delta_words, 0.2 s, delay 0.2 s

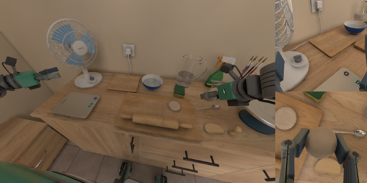R 315 291 280, -1 82 58, 100 0 1, 41. L -395 240 404, 76 7 65, 65 -19 -74, 116. Base. Head 15 43. Camera 627, 0 68 73, 100 0 0

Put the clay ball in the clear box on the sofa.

R right 1 tipaway 0 close 1 L right 0 B500500500
